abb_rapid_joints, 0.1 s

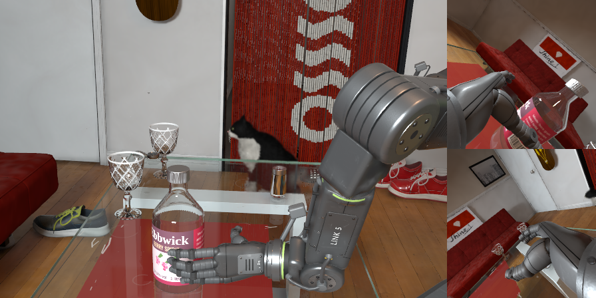R joints 114 56 -127 132 158 29 20, 483 -45 667, 13 97 -21, 99 -14 0, 63, tips 12 2 105, 20 77 105, 5 77 105, -9 34 55, -18 33 50. L joints 20 107 -89 122 135 81 62, 331 565 527, 100 3 -7, 3 -100 0, 81, tips 13 31 89, 18 -111 89, 3 -111 91, -11 -111 87, -26 -105 71. Torso joints 280. Camera -280 1040 933, 73 -61 -30, -64 -77 3
T_ROB_R: MoveAbsJ [113.6,56.5,-127.4,132.0,157.7,28.7,20.5], vmax, fine, tool0;
T_ROB_R: g_MoveTo 62.6;
T_ROB_R: Set_thumb [12.5,1.6,104.5];
T_ROB_R: Set_index [20.0,76.8,105.3];
T_ROB_R: Set_middle [4.8,76.9,105.5];
T_ROB_R: Set_ring [-8.5,34.1,55.0];
T_ROB_R: Set_little [-18.3,33.0,49.6];
T_ROB_L: MoveAbsJ [20.5,106.5,-88.5,122.1,135.1,80.9,61.8], vmax, fine, tool0;
T_ROB_L: g_MoveTo 80.6;
T_ROB_L: Set_thumb [12.9,31.5,88.8];
T_ROB_L: Set_index [17.5,-110.5,89.4];
T_ROB_L: Set_middle [3.3,-110.7,91.1];
T_ROB_L: Set_ring [-10.5,-110.6,87.5];
T_ROB_L: Set_little [-25.7,-104.5,70.7];
Set_torso [279.7];

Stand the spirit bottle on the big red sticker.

T_ROB_R: MoveAbsJ [113.6,56.4,-127.4,132.0,157.7,28.7,20.4], vmax, fine, tool0;
T_ROB_R: Set_thumb [12.7,1.5,104.5];
T_ROB_R: Set_index [20.1,76.7,105.4];
T_ROB_R: Set_middle [5.0,77.5,105.3];
T_ROB_R: Set_ring [-8.6,34.5,54.6];
T_ROB_R: Set_little [-17.9,33.1,48.9];
T_ROB_L: MoveAbsJ [26.8,113.2,-98.9,127.0,130.1,81.5,64.6], vmax, fine, tool0;
T_ROB_L: Set_thumb [12.8,31.9,88.4];
T_ROB_L: Set_index [17.6,-110.4,90.0];
T_ROB_L: Set_middle [3.4,-110.2,91.3];
T_ROB_L: Set_ring [-10.5,-110.7,87.4];
T_ROB_L: Set_little [-25.9,-105.7,69.9];
